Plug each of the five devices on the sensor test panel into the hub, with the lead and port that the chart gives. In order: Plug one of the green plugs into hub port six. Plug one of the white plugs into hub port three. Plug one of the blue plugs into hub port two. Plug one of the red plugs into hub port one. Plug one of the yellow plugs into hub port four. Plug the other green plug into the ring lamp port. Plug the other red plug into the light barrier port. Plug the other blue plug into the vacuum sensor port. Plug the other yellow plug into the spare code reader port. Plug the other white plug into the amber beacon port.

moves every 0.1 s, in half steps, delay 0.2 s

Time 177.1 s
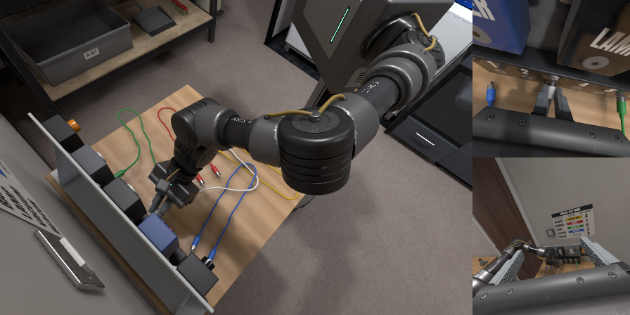C559 R500543413463507407408508537110e493552527 L467669297457577453426499567014e535579296

hold
L502498501
hold
hold
hold
L501498502500500500520
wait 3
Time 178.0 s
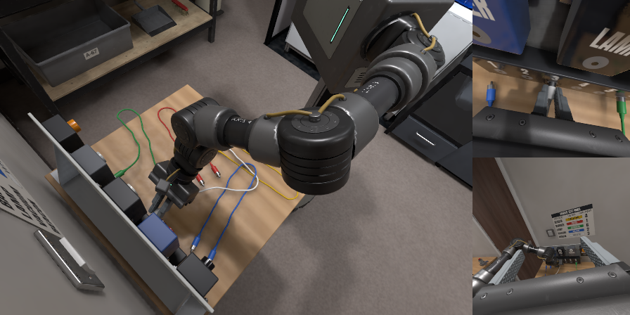C559 R500543413463507407408508537110e493552527 L467669297457577453426499567014e535579296

hold
hold
L505494503
L515480510
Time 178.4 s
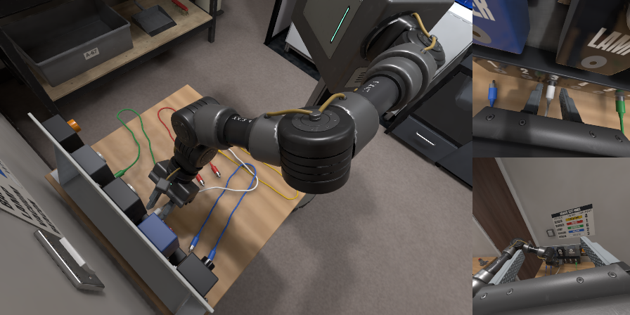C559 R500543413463507407408508537110e493552527 L467669297457577453426499567034e534579296

L530466513500496500500
L549462499500488500500
L567470480499478498500
L578486458499468498500e517482487
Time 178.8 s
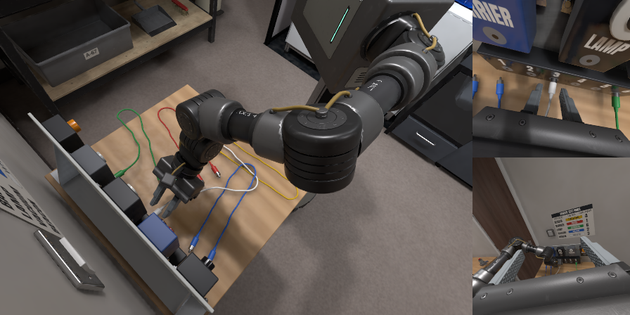C559 R500543414463507407408508537110e493552527 L473663299458577452424499565034e536575295

L579502448498464499500e509482495
L570514446498466499500e507486496
L558518455498474499500e507498494
L548522464498482501500e513510486
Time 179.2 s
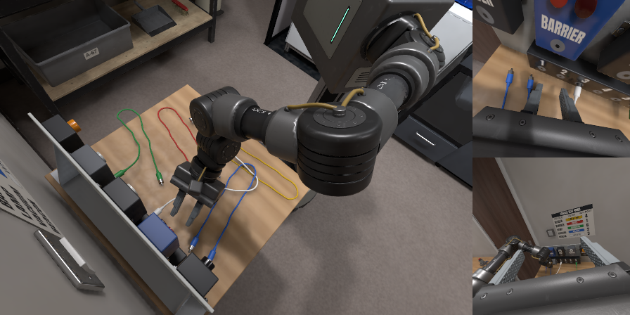C559 R500543413463507407408508537110e493552527 L487663290470577444412500547034e539572294

L535520476
L519512487500496500500
hold
hold
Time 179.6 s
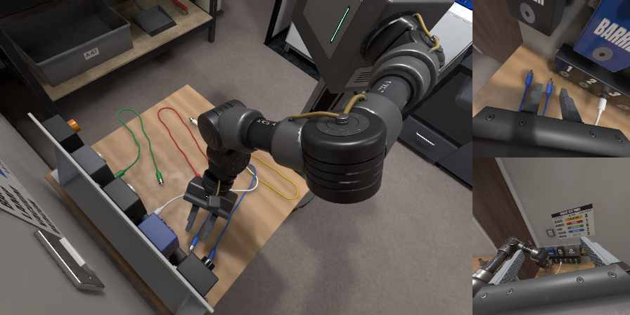C559 R500543413463507407408508537110e493552527 L495666285474576441408500540034e541574291

hold
L495518495500500500496
L491536488
L490548486
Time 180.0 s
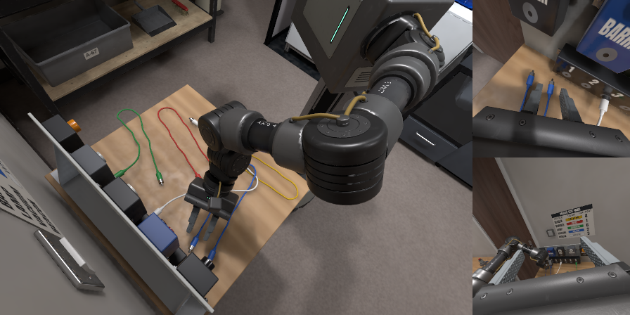C559 R500543414463507407408508537110e493552527 L494667285474576441408500540034e541574291

L491544488
L494534491
L497524495
hold
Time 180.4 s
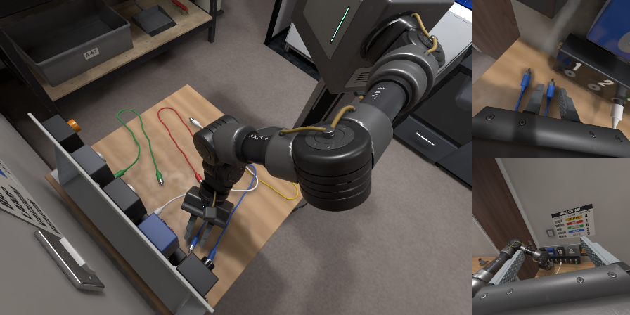C559 R500543413463507407408508537110e493552527 L492676282475576441408500539030e540581291

hold
L500500500
L500500500500500500470
hold
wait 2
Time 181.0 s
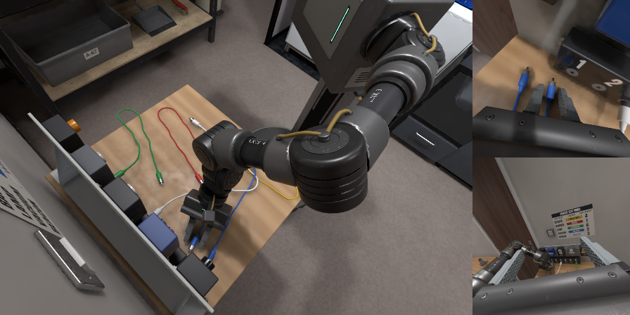C559 R500543413463507407408508537110e493552527 L492677282475576441408500539030e540582291

hold
hold
hold
hold
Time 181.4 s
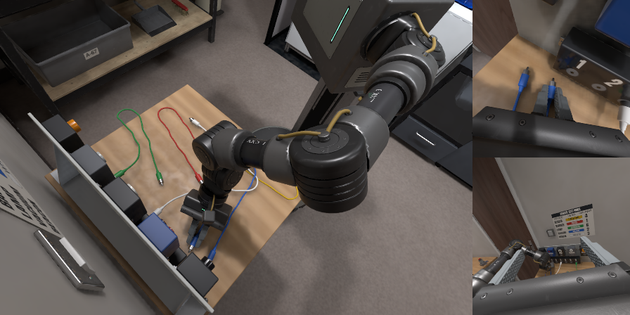C559 R500543413463507407408508537110e493552527 L492677282475576441408500539014e540582291

hold
L508486514
L519470532500502500500
L526454551500510500500e491464513
L527448563499520498500
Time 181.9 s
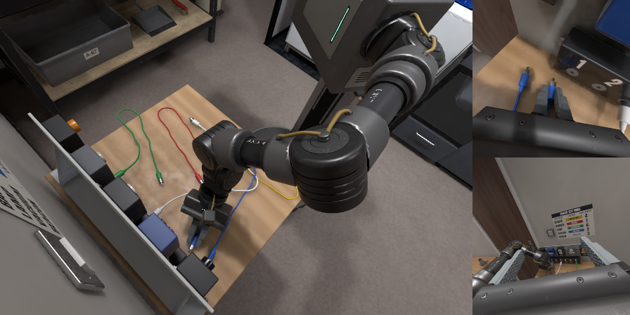C559 R500543413463507407408508537110e493552527 L493676284474576441408500540014e540580291

L505446573499530498500
L478454572500536500500
L448480545500536500500
L433508512500530500500
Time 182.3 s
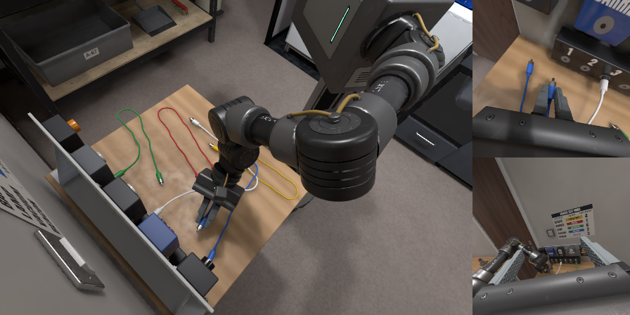C559 R501543414463507407408508537110e493552527 L496666296466576445415500553014e539572294

L437524480500518500500
L451528465
L465520464e521532478
L475512469e520528480
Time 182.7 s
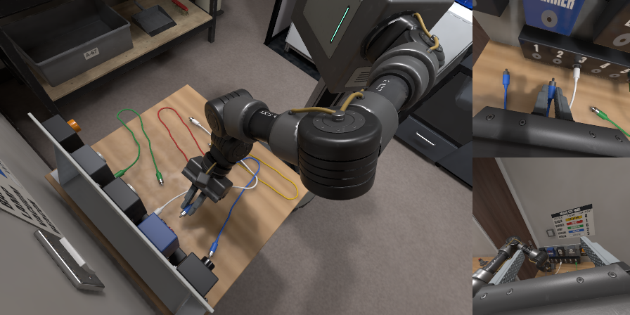C559 R500543413463507407408508537110e493552527 L484667298458576451425501566014e541576291

L485504481
L494500491
hold
hold
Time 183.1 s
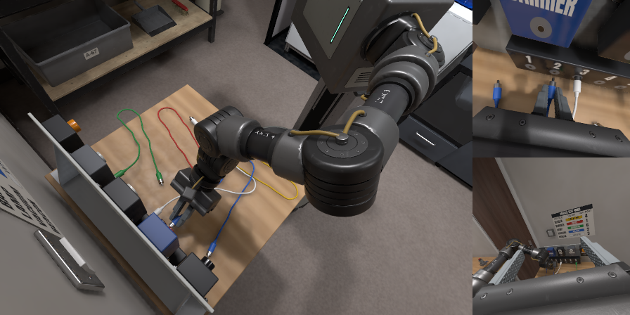C559 R500543413463507407408508537110e493552527 L480669293457576452426500567014e543580289

L500500500
hold
hold
hold
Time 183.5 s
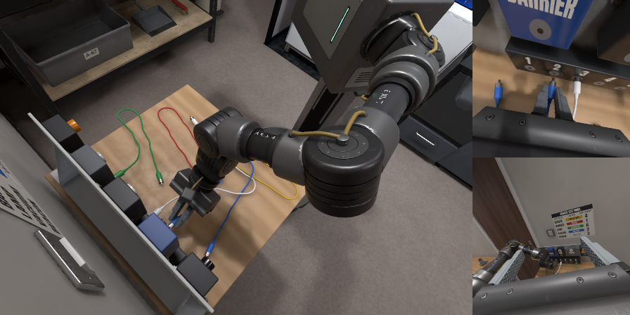C559 R500543413463507407408508537110e493552527 L480669293457576452426500567014e543580289

hold
L497498497
L494498491
L488498487
L488500485
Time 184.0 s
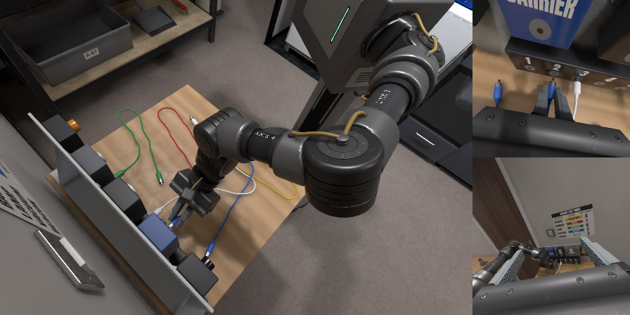C559 R500543413463507407408508537110e493552527 L480669292457576452426500567014e543580289

L486500485
L486498485
L486500485
L486500485
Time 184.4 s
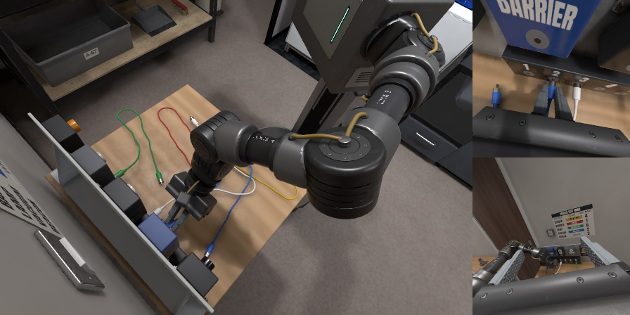C559 R501543414463507407408508537110e493552527 L478669290458577452426501567014e544580288

hold
hold
L498500499
L503500503
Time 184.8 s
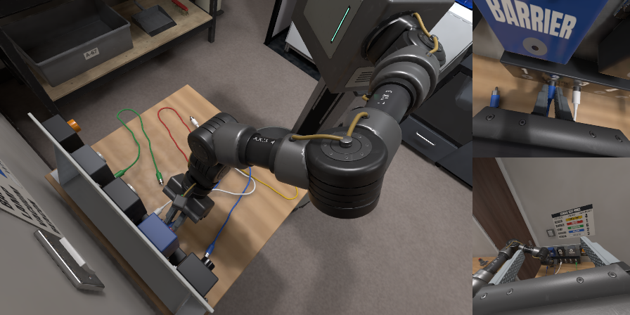C559 R501543414463507407408508537110e493552527 L477669289458577452426501567014e544580288

hold
hold
L503498503
hold
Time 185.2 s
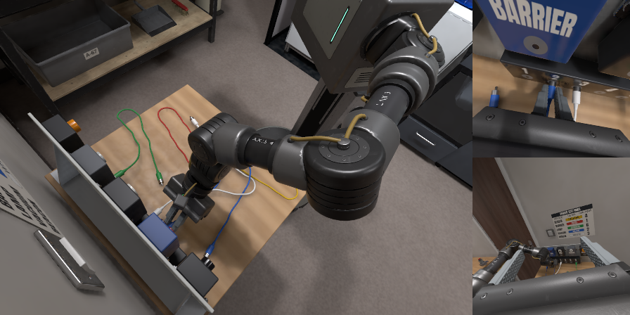C559 R500543413463507407408508537110e493552527 L477669289457576451425500567014e544580288

hold
L500500500
hold
hold
